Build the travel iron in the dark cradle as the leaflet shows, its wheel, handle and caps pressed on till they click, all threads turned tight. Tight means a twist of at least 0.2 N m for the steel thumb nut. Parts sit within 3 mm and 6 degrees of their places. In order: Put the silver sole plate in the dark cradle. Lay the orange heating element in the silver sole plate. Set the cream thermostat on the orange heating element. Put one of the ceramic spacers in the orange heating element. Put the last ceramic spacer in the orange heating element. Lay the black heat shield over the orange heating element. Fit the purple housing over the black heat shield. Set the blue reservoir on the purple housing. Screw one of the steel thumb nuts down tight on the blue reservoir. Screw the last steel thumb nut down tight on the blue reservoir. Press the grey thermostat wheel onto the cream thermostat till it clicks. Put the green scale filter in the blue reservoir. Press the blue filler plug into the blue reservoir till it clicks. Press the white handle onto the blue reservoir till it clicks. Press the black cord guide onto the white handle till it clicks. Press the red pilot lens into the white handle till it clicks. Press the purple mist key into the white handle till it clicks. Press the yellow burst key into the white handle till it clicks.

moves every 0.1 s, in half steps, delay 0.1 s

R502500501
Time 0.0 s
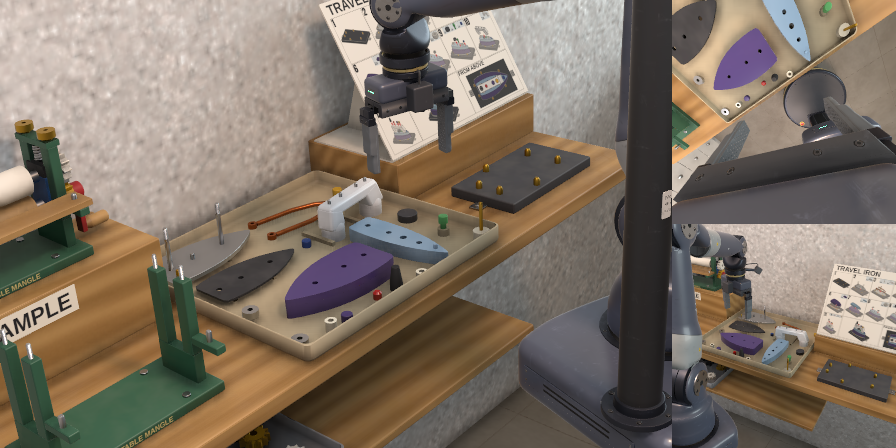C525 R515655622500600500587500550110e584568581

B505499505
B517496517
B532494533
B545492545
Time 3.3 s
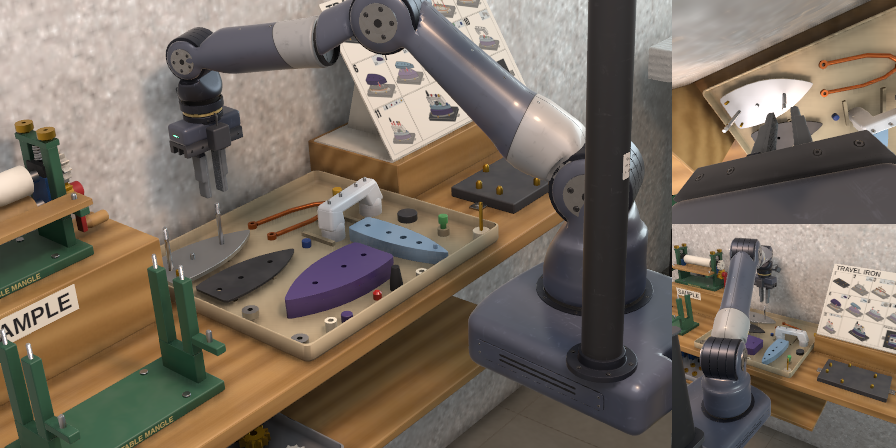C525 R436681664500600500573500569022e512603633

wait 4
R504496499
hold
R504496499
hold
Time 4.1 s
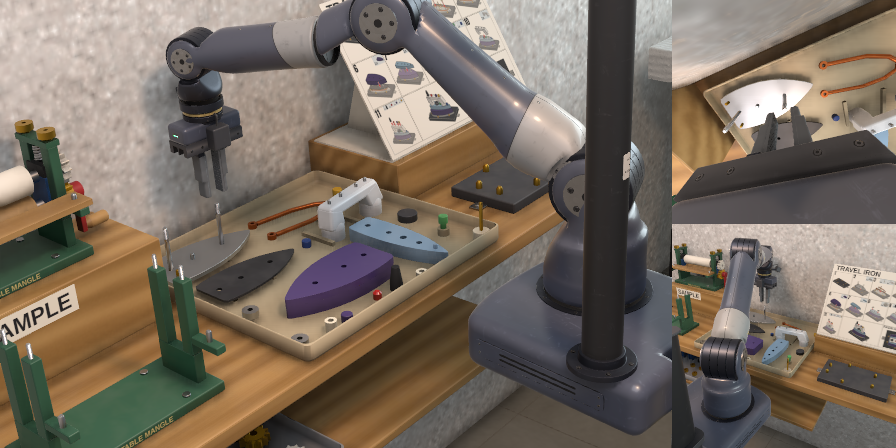C525 R436681664500600500573500569022e513603632

hold
R504510501
R506524500
R506538500
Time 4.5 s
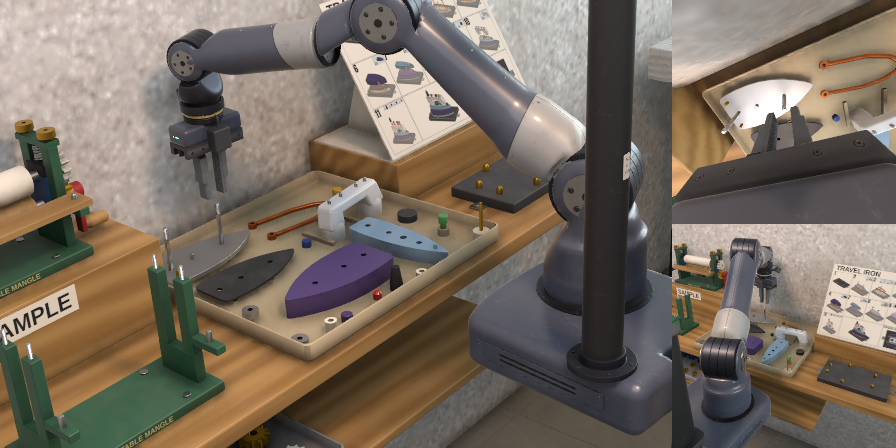C525 R437683665500600500573500569022e513603633

R506544500
R504540501
R503532500
R503522500
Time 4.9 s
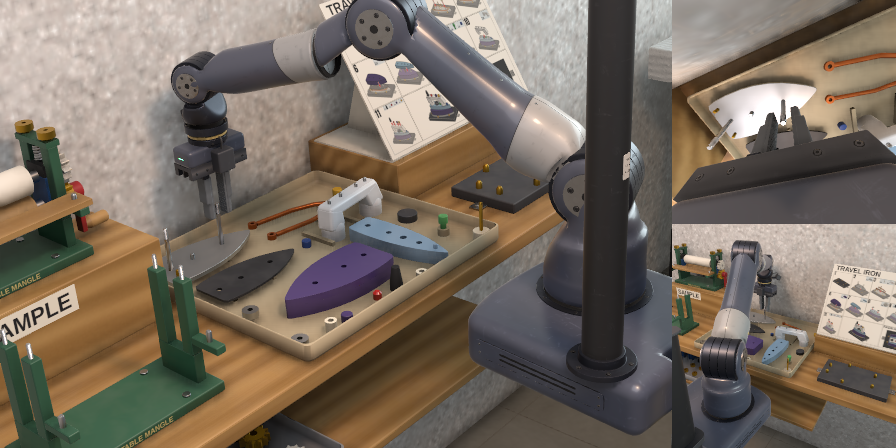C525 R437692665500600500573500569022e511605633

R503516500
R503508500
R503502500
hold
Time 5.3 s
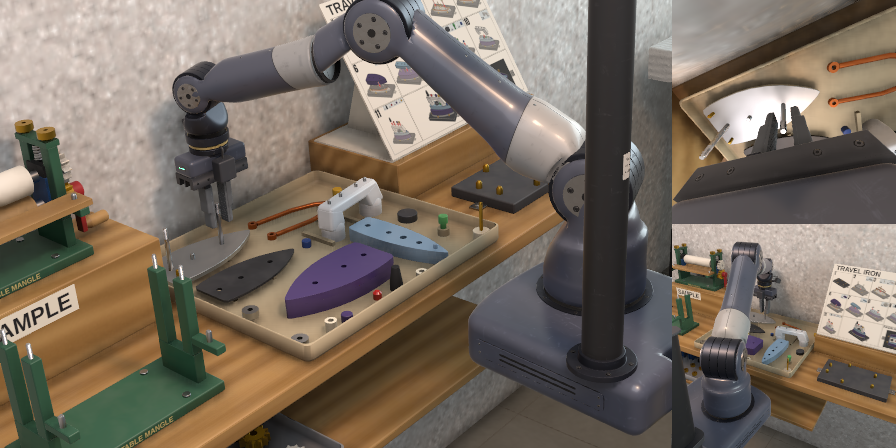C525 R437695665500600500573500569022e510607634

R503498500499500501478
hold
R503498500500500500500
hold
hold
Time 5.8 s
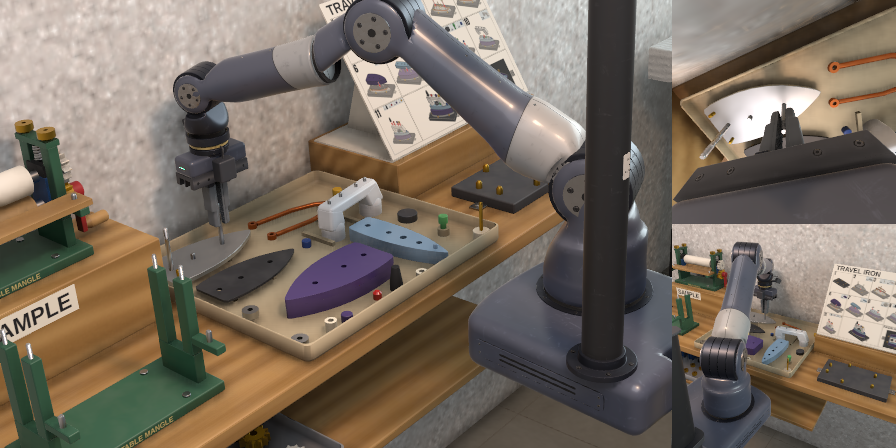C525 R437695665500600500573500569008e510607634

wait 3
R503482500
R503462500
R501438499
R503422500
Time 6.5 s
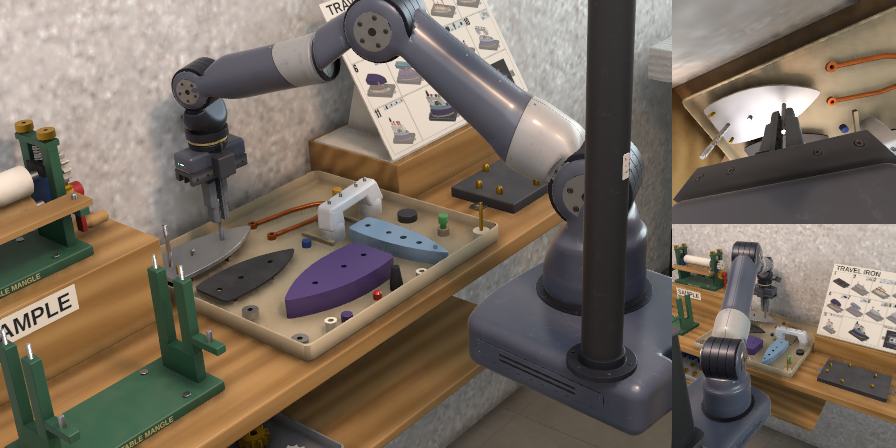C525 R437692665501600500573499569008e511606633

R507416498
R517422500
R547444498
R579464496
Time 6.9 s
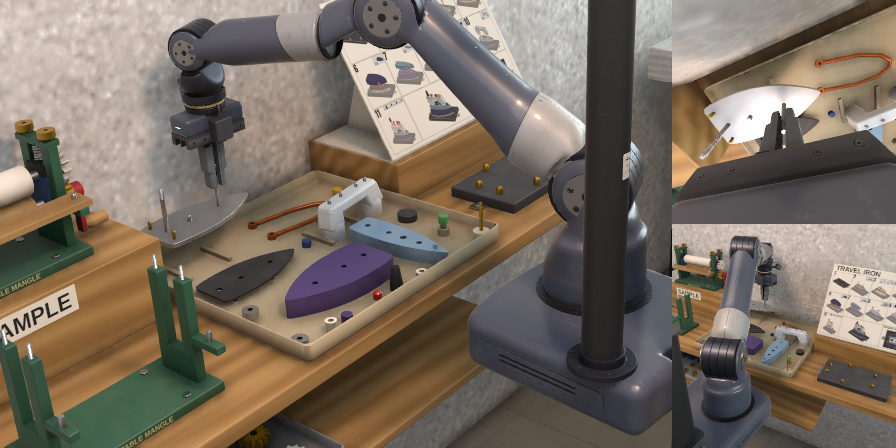C525 R438676664500600500572500569008e515600632

R600480497
R609490497
R599496499
R588498502
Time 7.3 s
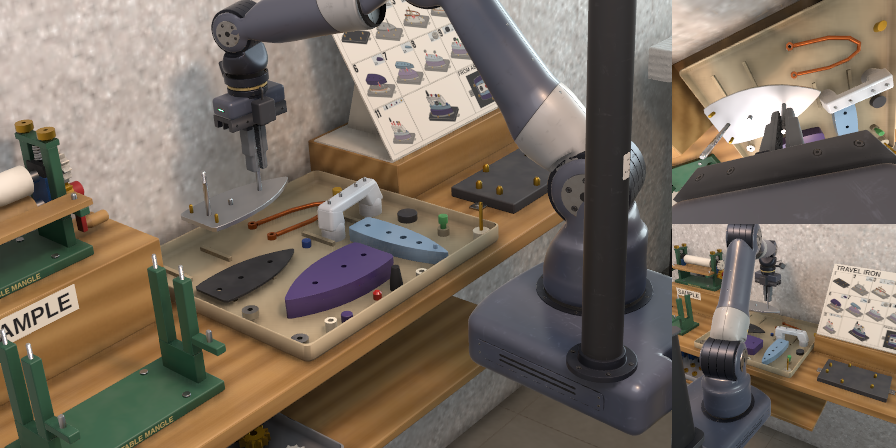C525 R458671664500600501573500569008e530585628

R593498507
R599496510
R589494511
R575496512
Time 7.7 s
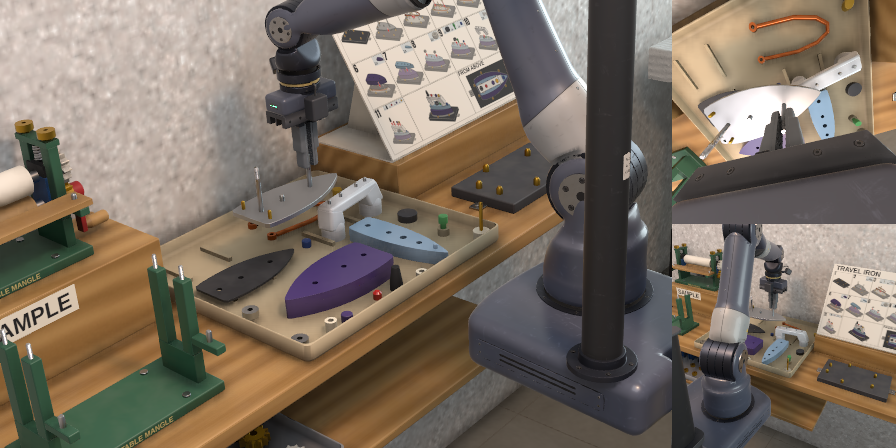C525 R478672666500600500573500569008e544577626

R575496515
R582496519
R592496526
R602496533
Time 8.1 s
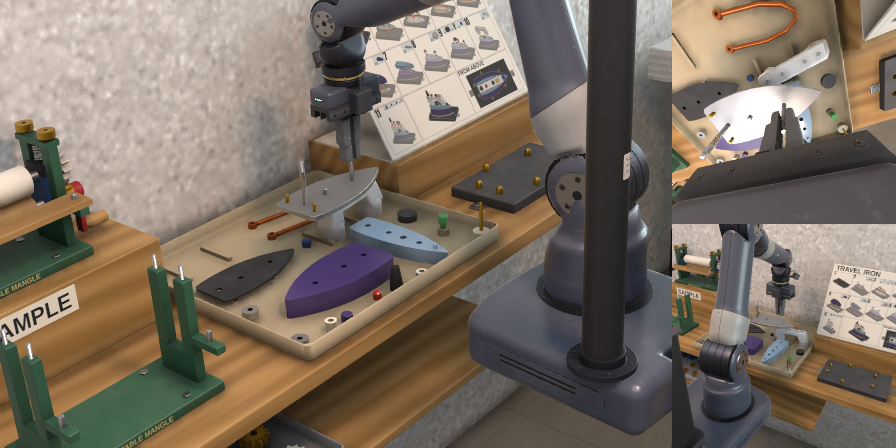C525 R495672669500600500573500569008e554573623

R605496538
R604498542
R602498547
R598498551499500499500
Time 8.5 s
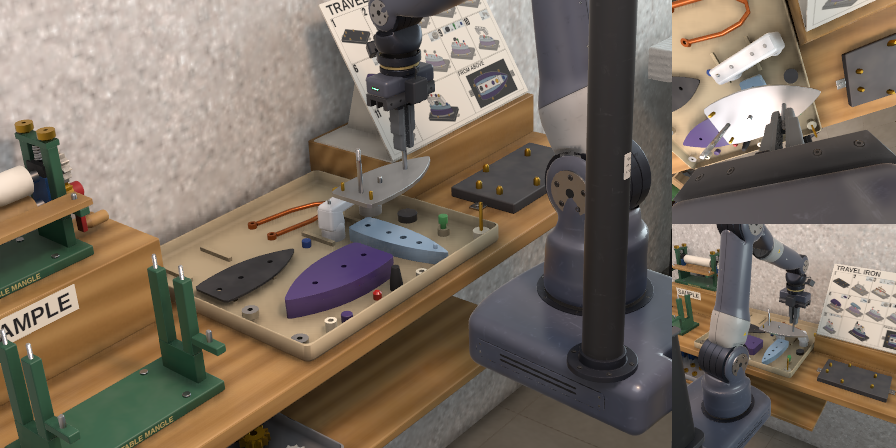C525 R517672677500600500573500569008e564570621

R591498555
R581498554
R569496547
R553496540
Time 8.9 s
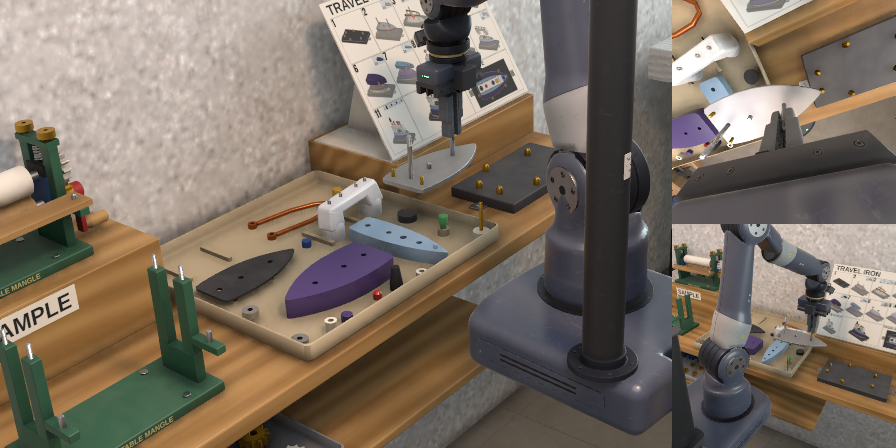C525 R537672689500600500572500569008e569570624

R560498550
R572498561
R567498560499500501500
R557496556
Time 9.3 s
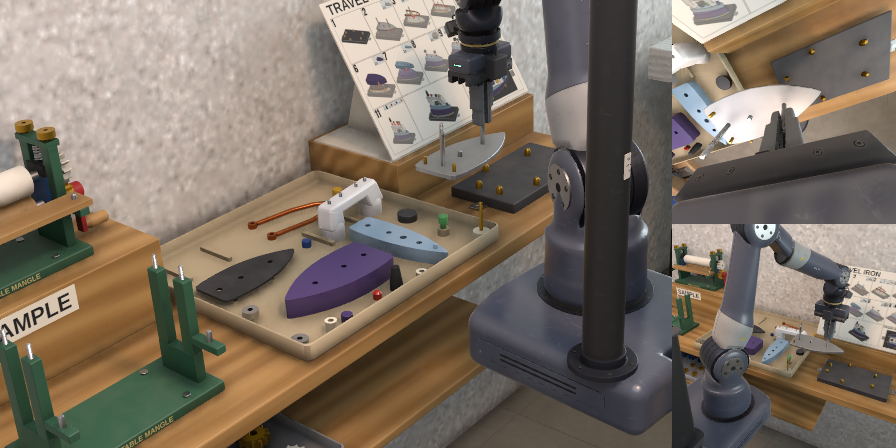C525 R551672700500600500572500569008e572571630

R559496563
R565494574
R569494581
R565500577
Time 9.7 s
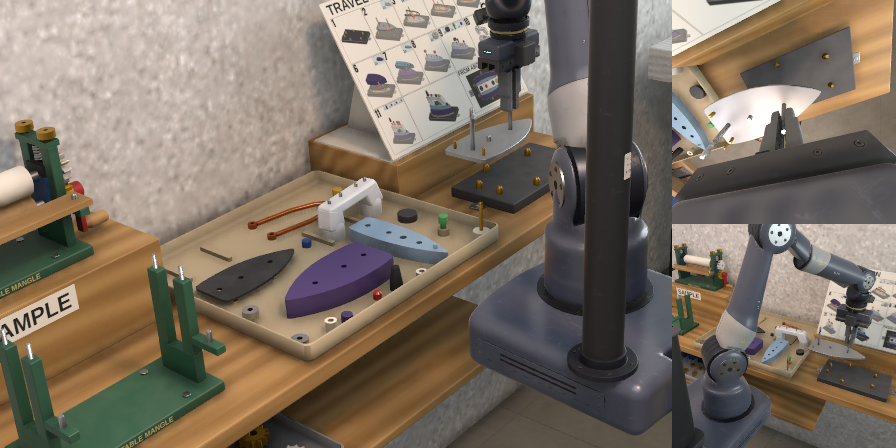C525 R564671715500600499572500569008e574575640

R547526557
R527552535
R512554514
R503540503
